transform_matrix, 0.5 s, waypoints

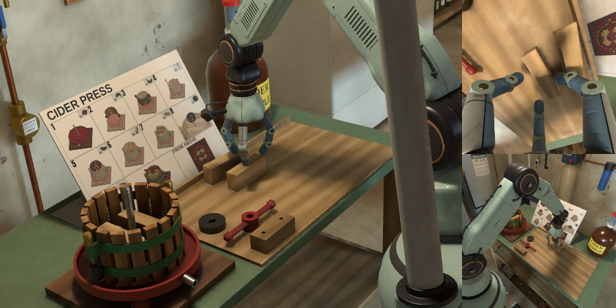R 486 -106 85, 1 1 -100, 50 -87 0, 55, tips 0 -36 147, 30 18 146, -31 18 146. Base. Camera -475 1050 865, 58 -67 -46, -78 -62 -8
matrix: 0.865 0.501 0.007 0.486 0.501 -0.865 0.009 -0.106 0.010 -0.005 -1.000 0.085; gripper: 0.055; thumb: 0.000 -0.036 0.147; index: 0.030 0.018 0.146; middle: -0.031 0.018 0.146
base: 0.000 0.000 0.000

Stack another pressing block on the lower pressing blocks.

matrix: 0.861 0.509 0.007 0.487 0.509 -0.861 0.009 -0.106 0.010 -0.004 -1.000 0.055; gripper: 0.048; thumb: 0.000 -0.032 0.147; index: 0.028 0.017 0.146; middle: -0.028 0.016 0.146
